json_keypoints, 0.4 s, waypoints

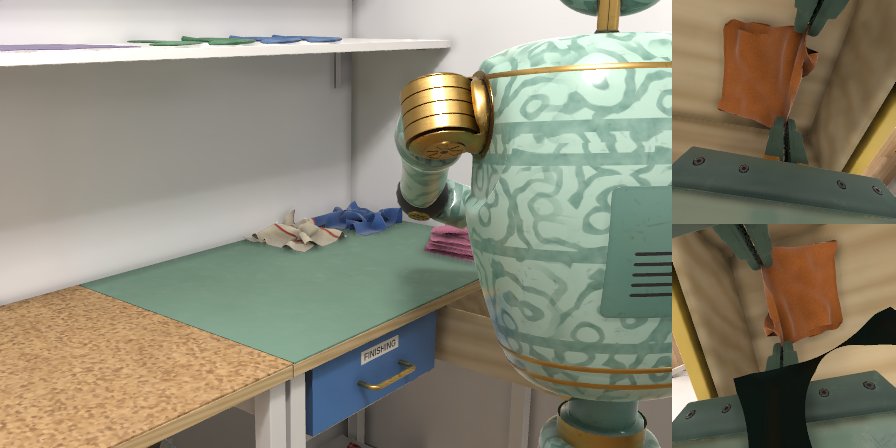R 383 -183 735, -21 14 -97, 75 65 -7, 2. L 305 -97 736, -6 -5 -100, -76 -65 8, 4. Base. Camera -1020 561 1312, 96 -15 -24, -16 -99 0
{"right": {"points": [407.8, -199.7, 851.3, 374.4, -189.9, 735.9, 391.0, -175.6, 734.4]}, "left": {"points": [311.7, -91.1, 855.2, 295.6, -104.8, 736.4, 313.8, -89.1, 734.6]}, "base": [0.0, 0.0, 0.000]}

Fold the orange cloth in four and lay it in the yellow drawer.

{"right": {"points": [410.2, -201.1, 878.4, 378.9, -187.1, 763.0, 394.0, -173.9, 762.2]}, "left": {"points": [313.3, -90.7, 882.3, 298.6, -103.1, 763.1, 318.6, -85.8, 761.7]}}
